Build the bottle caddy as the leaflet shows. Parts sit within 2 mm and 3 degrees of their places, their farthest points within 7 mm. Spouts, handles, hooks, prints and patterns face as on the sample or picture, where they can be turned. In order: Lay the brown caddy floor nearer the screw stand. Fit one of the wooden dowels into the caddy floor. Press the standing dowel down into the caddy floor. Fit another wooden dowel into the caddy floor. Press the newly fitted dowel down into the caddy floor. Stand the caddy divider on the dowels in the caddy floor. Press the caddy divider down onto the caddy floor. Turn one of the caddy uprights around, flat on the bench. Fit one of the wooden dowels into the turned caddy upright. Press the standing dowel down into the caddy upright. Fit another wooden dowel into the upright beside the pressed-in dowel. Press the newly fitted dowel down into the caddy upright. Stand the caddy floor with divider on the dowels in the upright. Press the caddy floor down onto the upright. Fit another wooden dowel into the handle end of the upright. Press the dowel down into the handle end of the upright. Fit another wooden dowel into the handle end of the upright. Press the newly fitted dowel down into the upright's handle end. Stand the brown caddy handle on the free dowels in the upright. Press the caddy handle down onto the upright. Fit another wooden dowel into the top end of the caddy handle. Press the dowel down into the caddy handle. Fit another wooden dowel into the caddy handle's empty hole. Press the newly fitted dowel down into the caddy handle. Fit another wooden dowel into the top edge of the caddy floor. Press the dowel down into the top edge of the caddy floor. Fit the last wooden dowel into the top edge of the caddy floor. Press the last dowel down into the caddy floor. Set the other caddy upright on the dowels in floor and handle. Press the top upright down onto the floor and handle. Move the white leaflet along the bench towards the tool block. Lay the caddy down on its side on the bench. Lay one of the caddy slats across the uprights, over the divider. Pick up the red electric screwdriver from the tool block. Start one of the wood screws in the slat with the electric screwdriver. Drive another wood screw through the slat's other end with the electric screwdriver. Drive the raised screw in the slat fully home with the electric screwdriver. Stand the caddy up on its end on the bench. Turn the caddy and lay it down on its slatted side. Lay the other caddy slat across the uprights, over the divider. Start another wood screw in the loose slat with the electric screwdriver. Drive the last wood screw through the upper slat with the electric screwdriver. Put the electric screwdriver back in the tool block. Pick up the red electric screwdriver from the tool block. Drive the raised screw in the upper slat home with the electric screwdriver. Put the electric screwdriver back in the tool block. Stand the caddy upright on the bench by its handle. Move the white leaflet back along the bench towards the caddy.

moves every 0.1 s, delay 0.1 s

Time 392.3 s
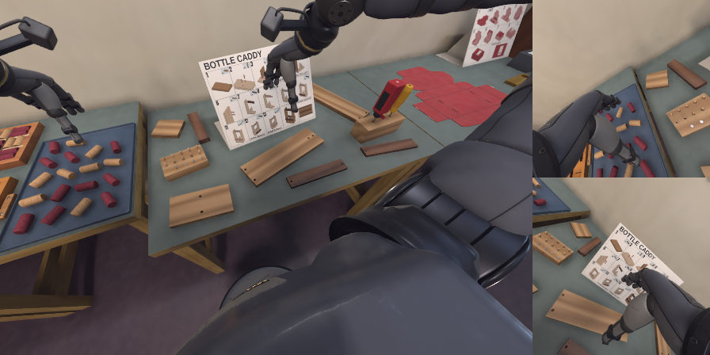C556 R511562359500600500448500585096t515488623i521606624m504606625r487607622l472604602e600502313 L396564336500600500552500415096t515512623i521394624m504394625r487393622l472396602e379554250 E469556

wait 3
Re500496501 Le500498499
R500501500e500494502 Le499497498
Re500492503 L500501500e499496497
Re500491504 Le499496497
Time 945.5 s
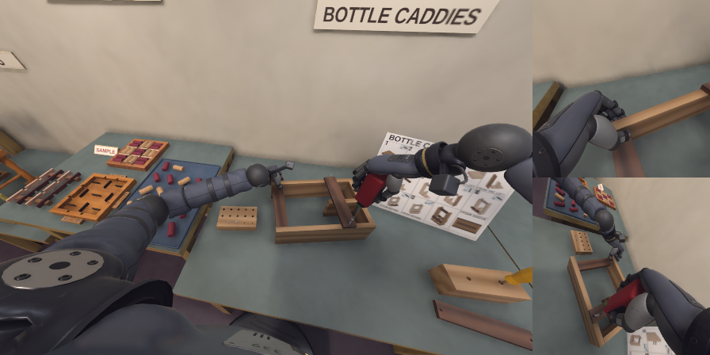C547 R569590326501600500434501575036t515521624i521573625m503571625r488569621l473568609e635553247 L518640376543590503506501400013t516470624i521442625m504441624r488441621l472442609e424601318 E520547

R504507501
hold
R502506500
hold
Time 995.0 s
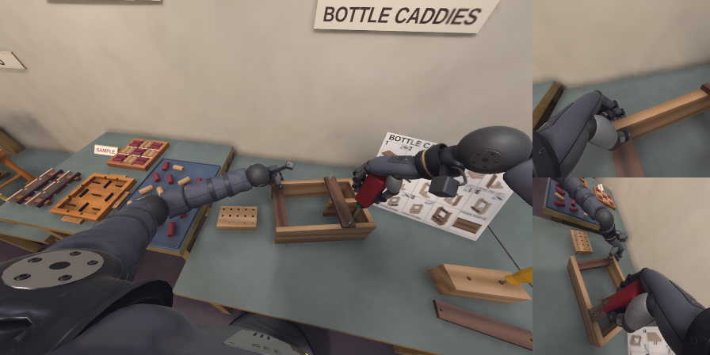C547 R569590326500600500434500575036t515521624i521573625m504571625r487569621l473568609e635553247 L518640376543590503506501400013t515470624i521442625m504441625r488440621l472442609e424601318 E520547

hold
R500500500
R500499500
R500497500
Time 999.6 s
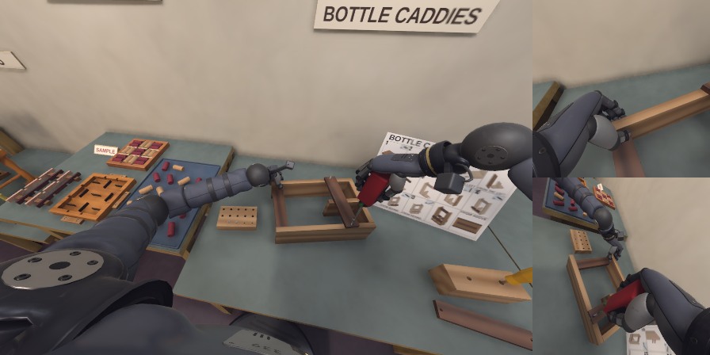C547 R570589326500600499434501575036t516521624i521573625m504571625r487569621l473568609e635553247 L518640376543590503506500400013t516470624i521442625m505441625r487440621l472442609e424601318 E520547

hold
R498499500 Lt501484495r500502499l502501500
R496499499e501496499
R495499499
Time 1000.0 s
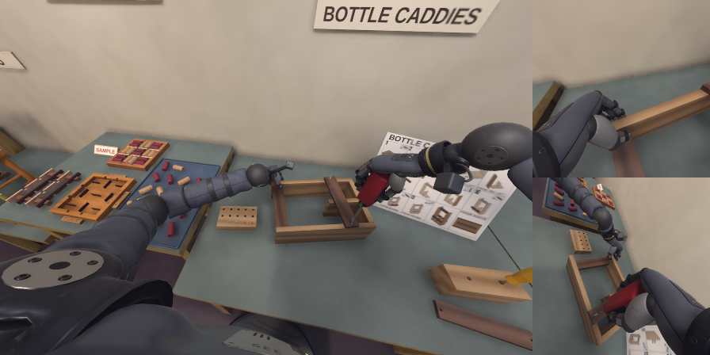C547 R570590326500600499434500575036t516521624i521573625m504571625r488569621l473568609e635553247 L518640376543590503506500400013t515470624i521442625m505441625r487441621l473442609e424601318 E520547

R495499499
R495499500
R495499500
R495499500
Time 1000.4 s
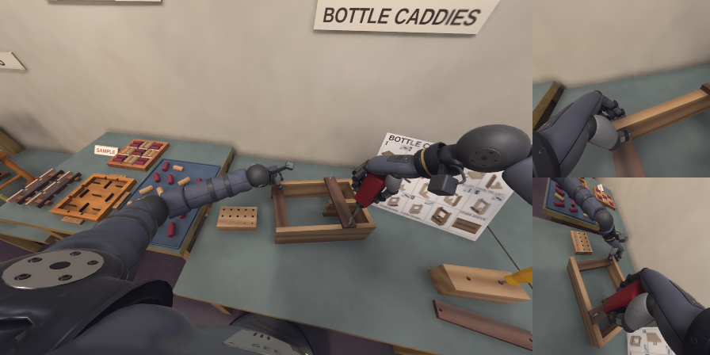C547 R568590326500600499434501575036t516521624i521573625m504571625r488569621l473568609e634553248 L518640376543590503506500400013t515470624i521442625m505441625r487441621l473442609e424601318 E520547

R495499499
R495498499
R495498499
R495499499
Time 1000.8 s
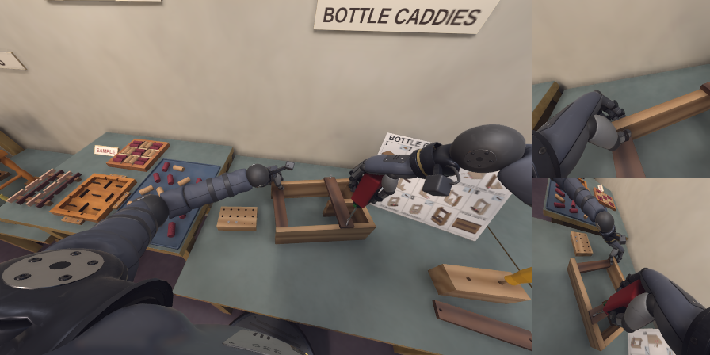C547 R566590326500600499434501575036t516521624i521573625m504571625r488569621l473568609e634553249 L518640376543590503506501400013t516470624i521442625m505441625r487441621l473442609e424601318 E520547

R496499500
R498499500 Ll500501500
R501499500
hold
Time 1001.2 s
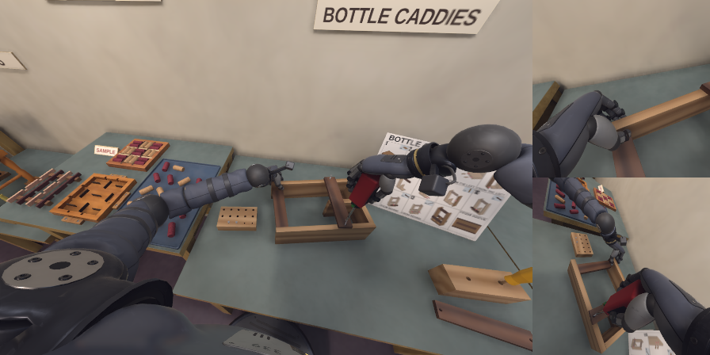C547 R565590326500600499434501575036t516521624i521573625m504571625r488569621l473568609e634553250 L518640376543590503506500400013t516470624i521442625m505441625r487441621l472442610e424601318 E520547

hold
hold
hold
hold
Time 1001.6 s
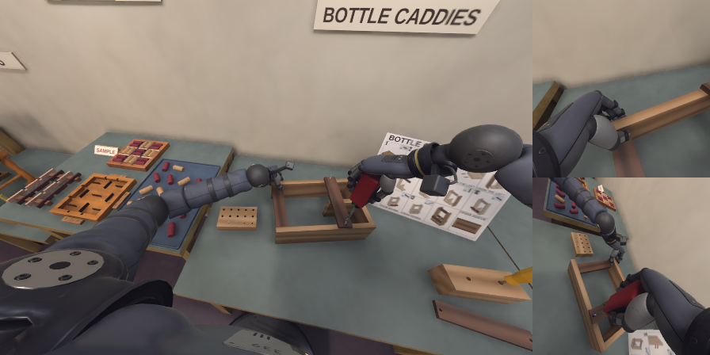C547 R565590326500600499434500575036t516521624i521573625m504571625r488569621l473568609e634553249 L518640376543590503506501400013t515470624i521442625m505441625r487441621l472442610e424601318 E520547

R502499499
R504499499
R505499499
R505499500
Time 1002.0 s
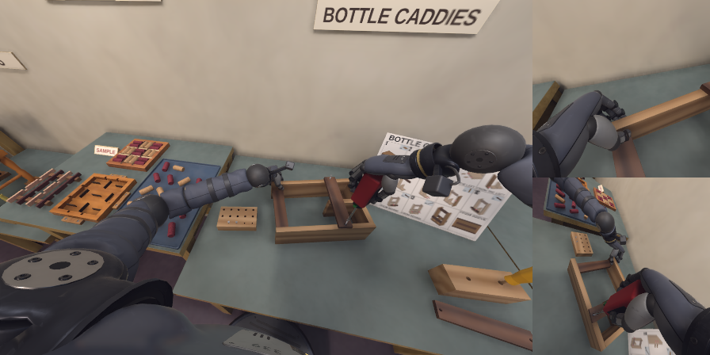C547 R567590326500600500434500575036t516521624i521573625m504571625r488569621l473568609e634553248 L518640376543590503506501400013t515470624i521442625m505441625r487441621l472442610e424601318 E520547

R505499500
R506499500
R506499499
R505499499
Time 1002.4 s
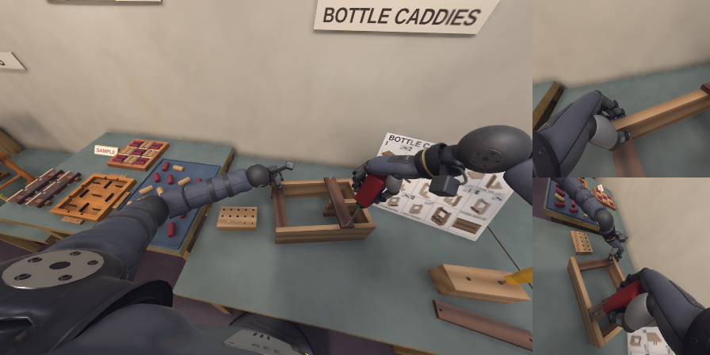C547 R569590326500600500434500575036t516521624i521573625m504571625r488569621l473568609e635553247 L518640376543590503506501400013t515470624i521442625m505441625r487441621l472442610e424601318 E520547

hold
hold
Rt501535488r500495499 Lr500501500l501502499
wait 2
R498499500
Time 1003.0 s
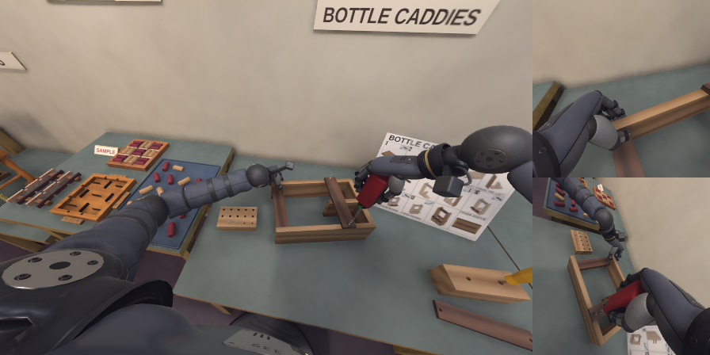C547 R570590325500600499434500575036t516521624i521573625m504571625r487569621l473568609e635553246 L518640376543590503506501400013t515470624i521442625m505441625r487440621l472442609e424601318 E520547

R497499500
R496499500
R496498500
hold
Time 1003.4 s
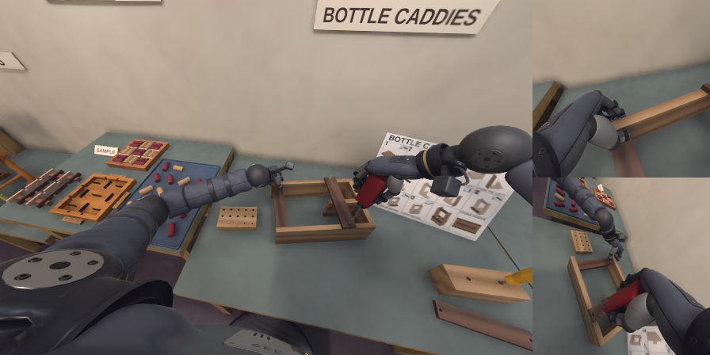C547 R569590325500600499434500575036t516521624i521573625m504571625r487569621l473568609e635553247 L518640376543590503506500400013t515470624i521442625m505441625r487440621l472442609e424601318 E520547

hold
R499499499
hold
hold
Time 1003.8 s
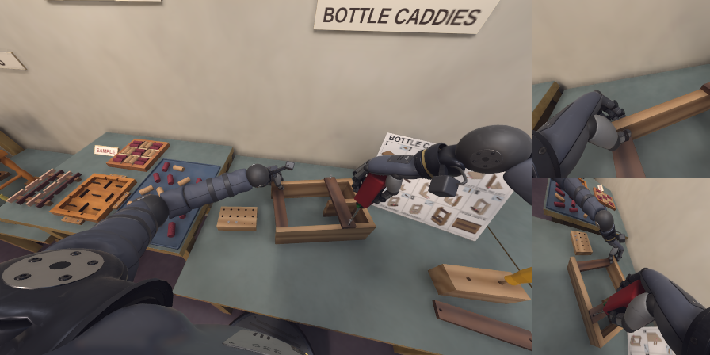C547 R568590325500600500434500575036t516521624i521573625m504571625r487569621l473568609e634553247 L518640376543590503506500400013t515470624i521442625m505441625r487440621l472442609e424601318 E520547

hold
R501499500 Lr500502499l501501500
R501499499
R501500499
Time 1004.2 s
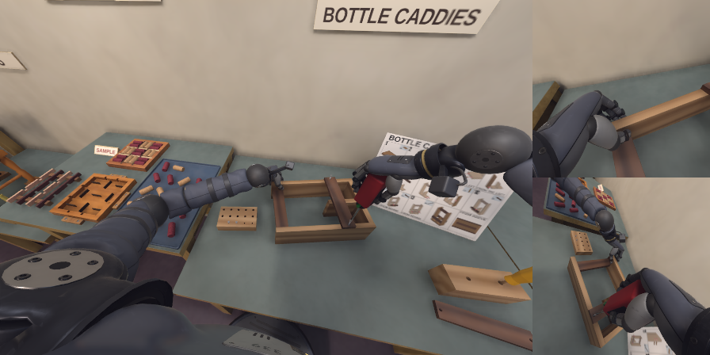C547 R568590325500600499434500575036t516521624i521573625m504571625r487569621l473568609e635553247 L518640376543590503506500400013t515470624i521442625m505441625r487441621l472442609e424601318 E520547

R500502499
R500503500
R499503500
hold
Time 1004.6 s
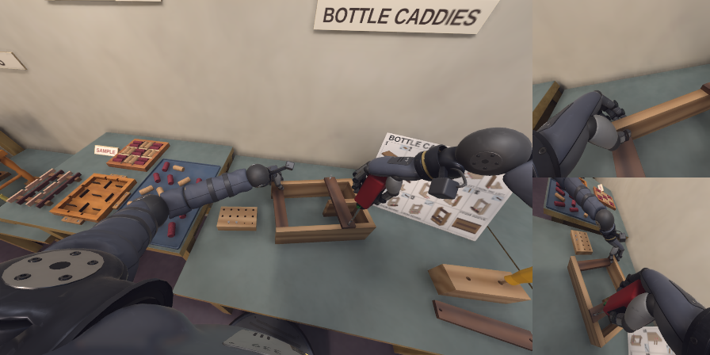C547 R568591325500600500434500575036t515521624i521573625m504571625r487569621l473568609e635554247 L518640377543590503506501400013t516470624i521442625m505441625r487441621l472442610e424601318 E520547

hold
hold
hold
hold
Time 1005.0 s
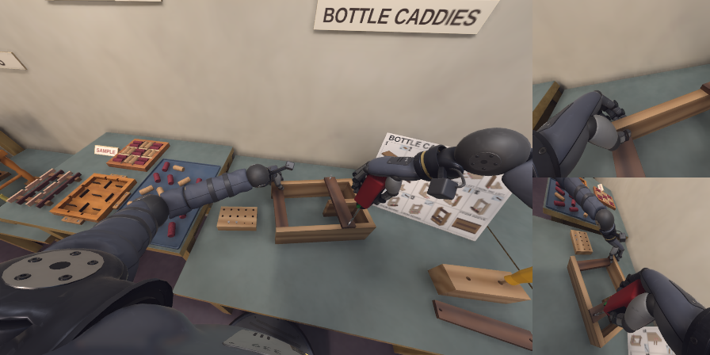C547 R568591325500600500434500575036t515521624i521573625m504571625r487569621l473568609e635554247 L518640376543590503506501400013t516470624i521442625m505441625r487441621l472442610e424601318 E520547

hold
hold
hold
hold
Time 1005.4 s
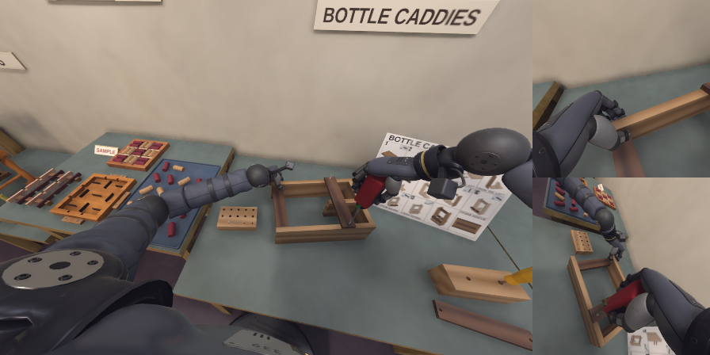C547 R568591325500600500434500575036t515521624i521573625m504571625r487569621l473568609e635554247 L518640376543590503506501400013t516470624i521442625m505441625r487441621l472442610e424601318 E520547

hold
hold
hold
hold
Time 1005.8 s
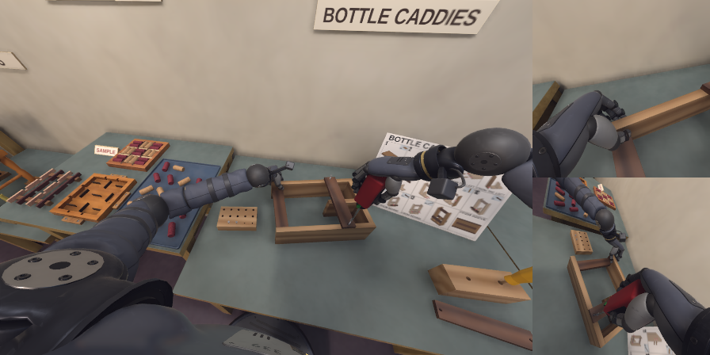C547 R568591325500600500434500575036t515521624i521573625m504571625r487569621l473568609e635554247 L518640376543590503506501400013t516470624i521442625m505441625r487441621l472442610e424601318 E520547

hold
hold
hold
hold
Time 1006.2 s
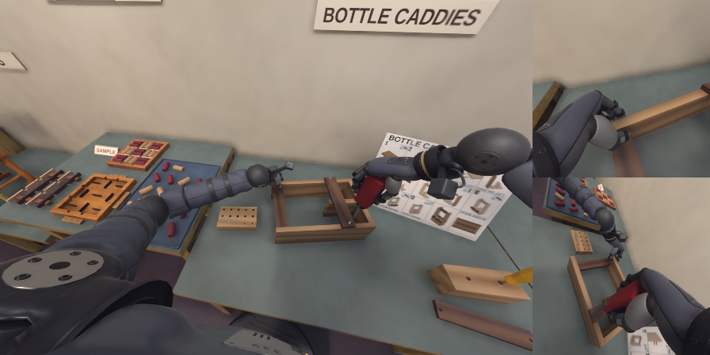C547 R568591325500600500434500575036t515521624i521573625m504571625r487569621l473568609e635554247 L518640376543590503506501400013t515470624i521442625m505441625r487441621l472442610e424601318 E520547

hold
hold
hold
hold
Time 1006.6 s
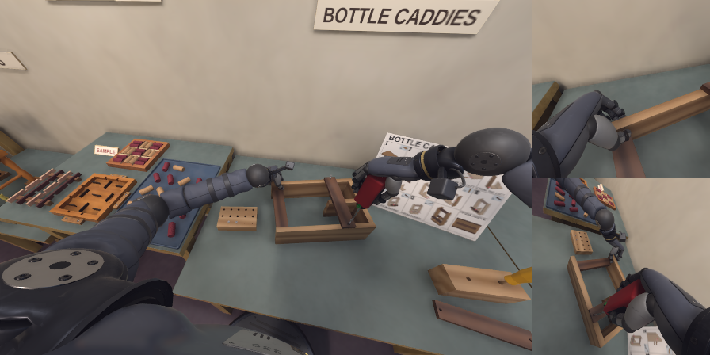C547 R568591325500600500434500575036t515521624i521573625m504571625r487569621l473568609e635554247 L518640376543590503506501400013t515470624i521442625m505441625r487441621l472442610e424601318 E520547

hold
hold
hold
hold
